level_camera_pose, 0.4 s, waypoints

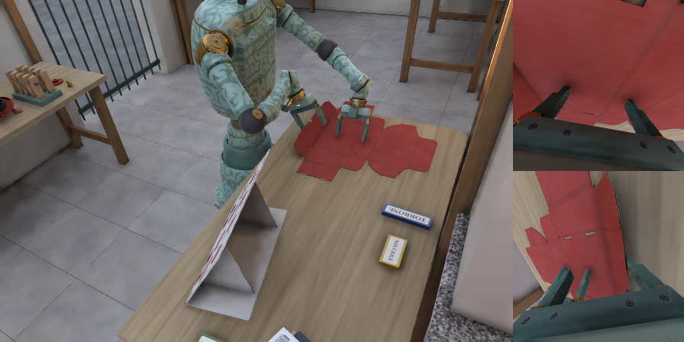R 140 900 1337, 43 87 -24, -76 49 42, 96. L 291 960 1317, -25 86 -45, 87 0 -49, 100. Base. Camera 978, -7 64 76, 99 10 0
R535725584543587476424549542096 L573740579475586455587500451100 B500500500

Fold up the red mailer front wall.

R541724578529594483418534546069 L572743579474586456587500450100
